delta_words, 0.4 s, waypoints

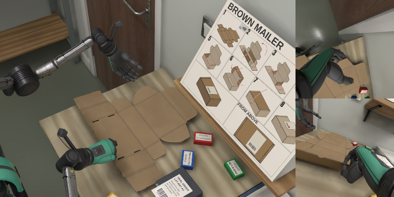R -149 1211 836, 11 90 43, 88 -29 39, 0, tips 18 36 106, 19 50 107, 6 46 63, -10 43 55, -22 42 51. L -47 1179 1209, 81 38 -44, 17 -88 -44, 79, tips 15 0 124, 21 -94 125, 4 -94 125, -12 -95 122, -27 -96 107. Base. Camera 2083, 0 74 67, 100 1 0

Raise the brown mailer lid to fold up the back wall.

R left 1 up 2 tipaway 0 open 1t500499500i500500500m500500500r500499500l500500500 L right 0 open 1t500500500i500500501m500500500r500500500l500500501 B500500500
